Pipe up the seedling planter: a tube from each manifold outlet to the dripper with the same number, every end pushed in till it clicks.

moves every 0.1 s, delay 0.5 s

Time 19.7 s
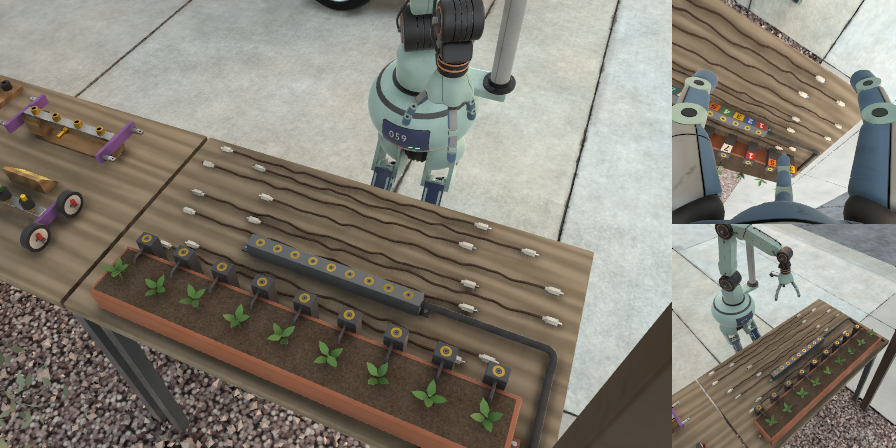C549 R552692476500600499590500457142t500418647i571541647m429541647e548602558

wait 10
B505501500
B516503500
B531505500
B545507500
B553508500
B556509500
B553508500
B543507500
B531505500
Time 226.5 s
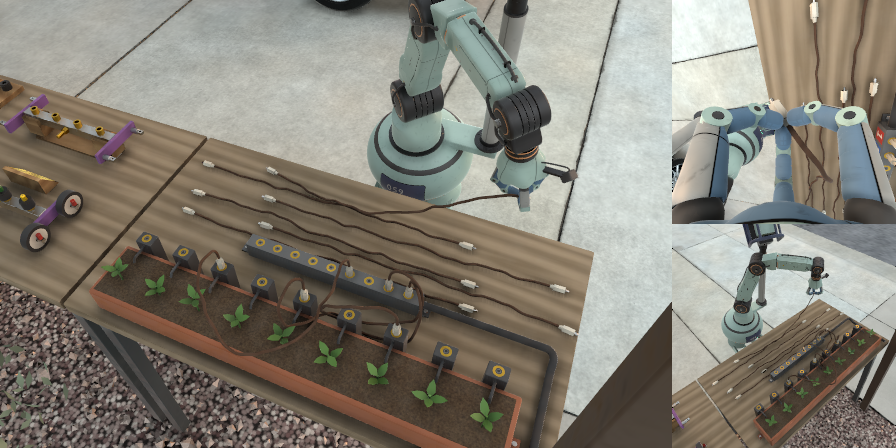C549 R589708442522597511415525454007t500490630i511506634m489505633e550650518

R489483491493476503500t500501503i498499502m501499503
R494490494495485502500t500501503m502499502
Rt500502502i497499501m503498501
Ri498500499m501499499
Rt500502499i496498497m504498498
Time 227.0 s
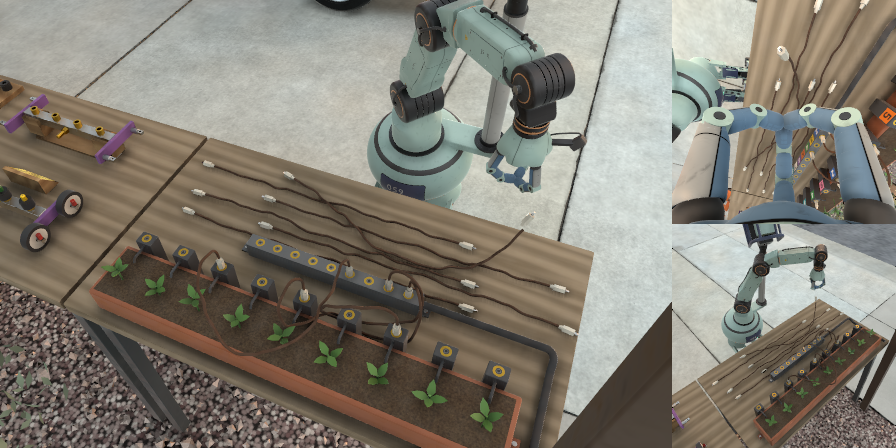C549 R582694438505600507443509419000t500492629i506503631m493504630e553653514

R503505500501502499500t500500499i498499497m502499498
R507513499503505499500t500494499i503502498m496502498
R512522497506509498500t500490500i508505499m491505499
R516530496508514496500t500490501i509506500m491506500
R520537496510518494500t500494500i507504500
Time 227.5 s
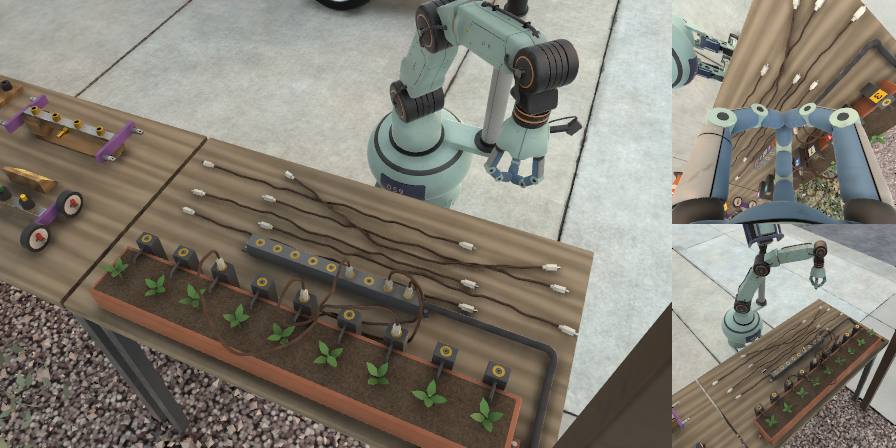C549 R579689436501600501463501407000t500492633i507504634m493504634e553653514

R522542496511520493500i504502500
R524545495510521492500
R525547496510522491500m499500500
R523545496509522489500
R523545496509522488500
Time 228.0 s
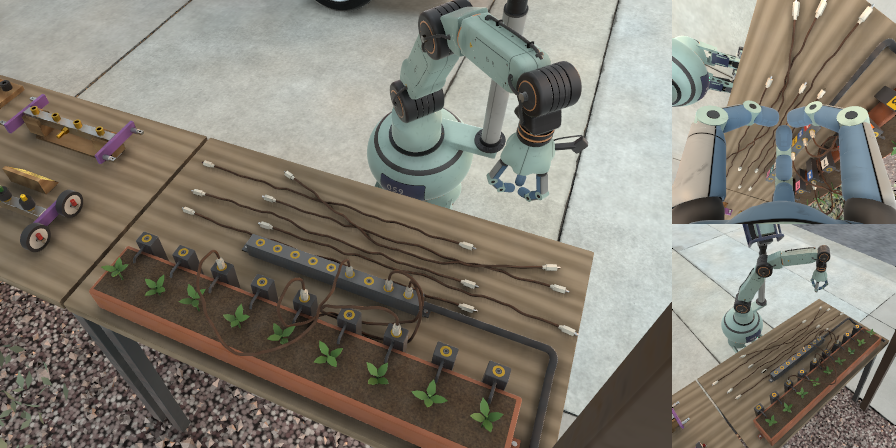C549 R584698435505600508451510414015t500484633i512507633m487507632e555655510

R521544498507521489500
R518543500506519489500
R514539501504517490500
R509533501502514491500
R506525502501509494500
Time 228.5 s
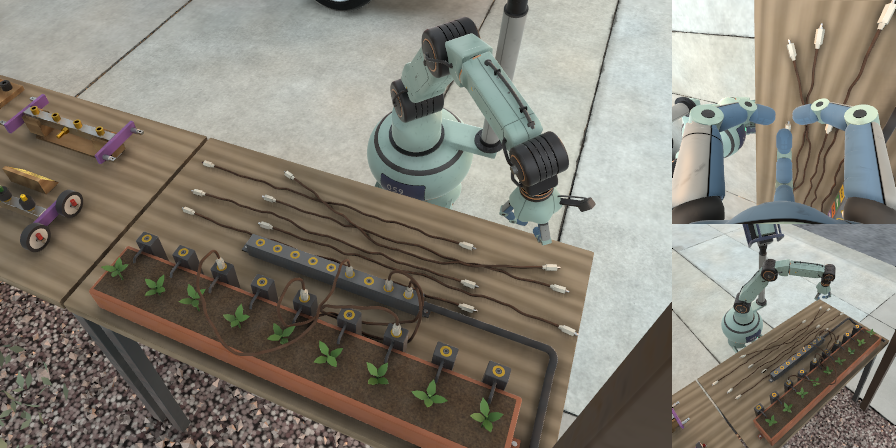C549 R597723432528594521425535444022t500481632i516509633m484510633e555661502

R504518502501505497500
R503510501
hold
R500500500
hold
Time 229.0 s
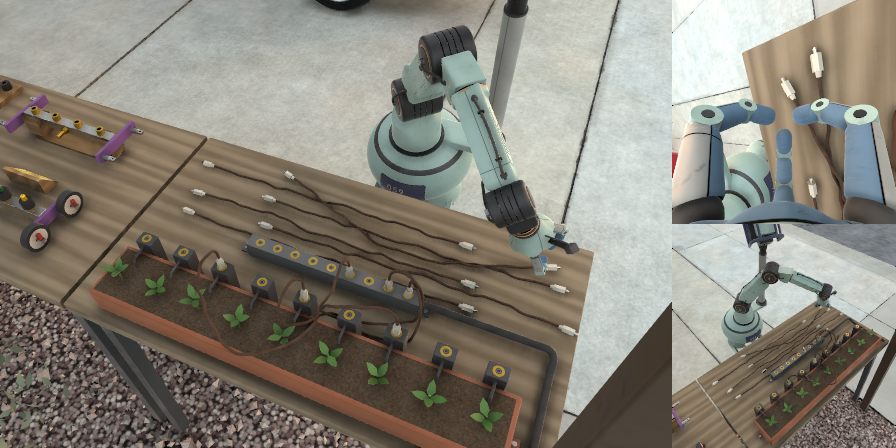C549 R607745431552584517420555475022t500481632i516509633m484510633e553663500

R500500500500501500500
R502504501500504500500
R505510503500508500500
R508515505499511500500
R510518506499514500500
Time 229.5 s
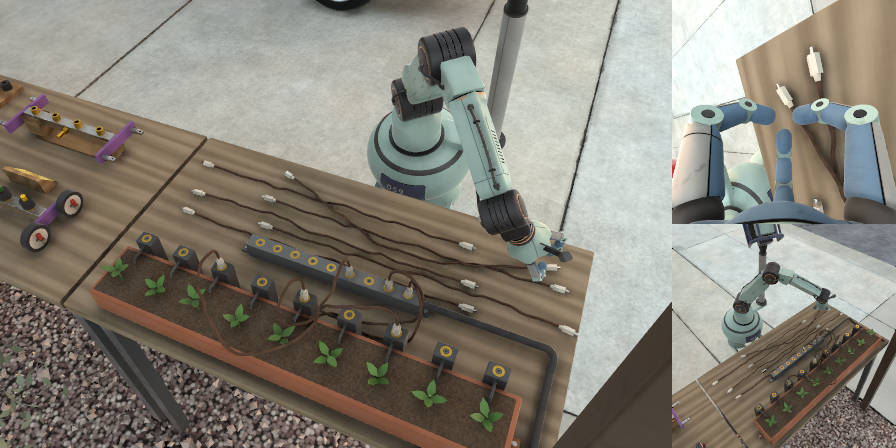C549 R608750432555582515421557479022t500481632i516509633m484510633e553663499

R510517504500513499500
R510516503500509500500
R507514502500505500500
R503510501
R500506500
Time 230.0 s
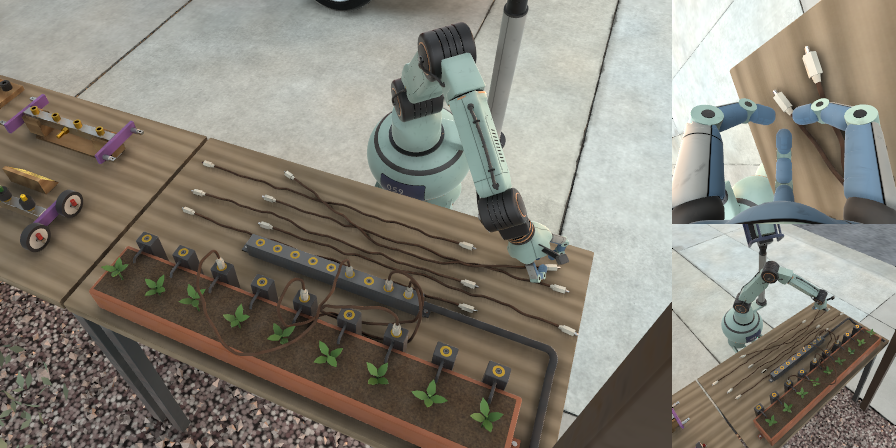C549 R611755433557582507419557490022t500481632i516509633m484510633e553662501

R501505500i500502501
Ri500503501
Ri500504502
hold
R502504501498500500500i500505502
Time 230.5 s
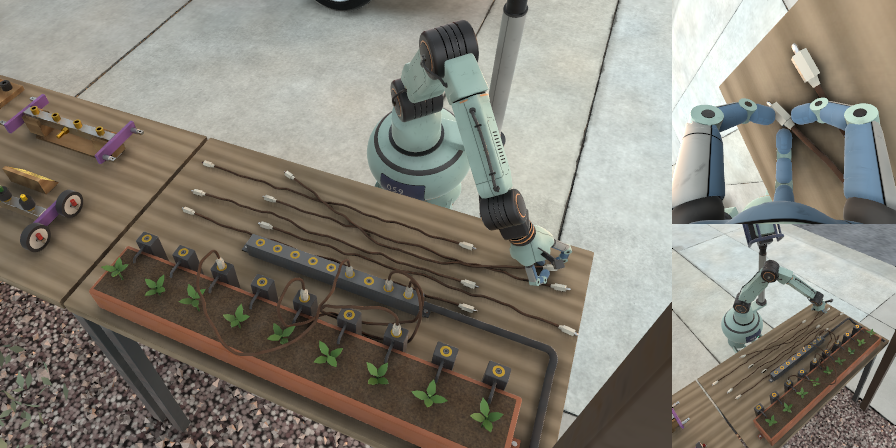C549 R614761434558582499418558500021t500481632i517507632m484510633e554661501

R501504501494500499500
R501504501495499499500i500506502m500501500
hold
Rm499503501
Rm499504502
Rt500502501i497502501m501503502
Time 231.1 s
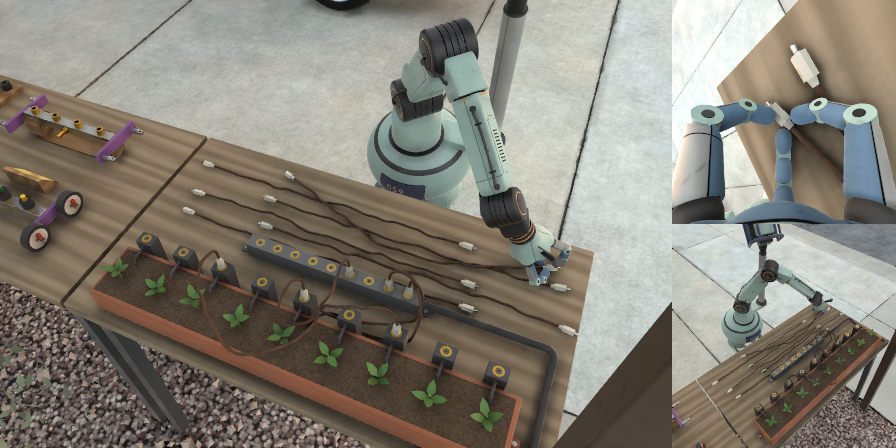C549 R614761433557582496418557498021t500481632i516508632m484508632e554661502

Rt500505501i495498500m503500502
Rt500505500i495497499m504500501
Rt500505500i495497499m504500501
R502504499499500499500t500500499i495497500m505500501
Rt500499500i500499500m505500501
Rt500501499i497498498m503501499
Rt500505498i494497495m506500496
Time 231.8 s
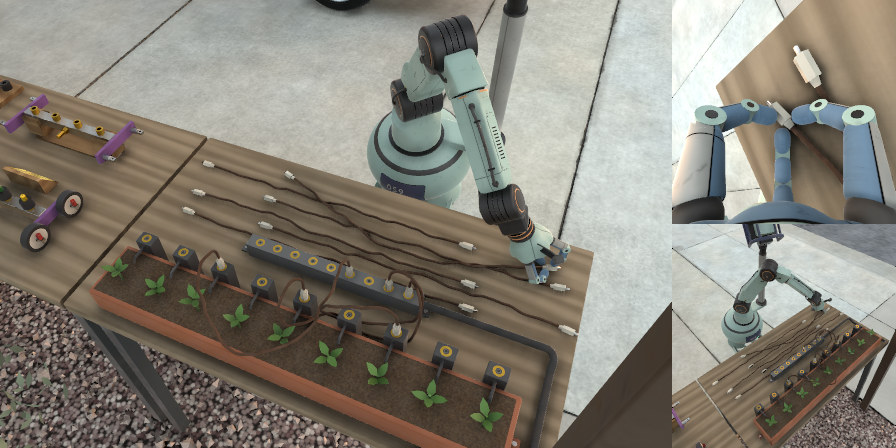C549 R614761434557582494418557496017t500484633i514508633m485506632e554660504

Ri493496495m506499496
R501501500t500506497i492496494m507499495
R501498500m508498495
R501494500t500504498i491495493m509498494
R501489500t500503499
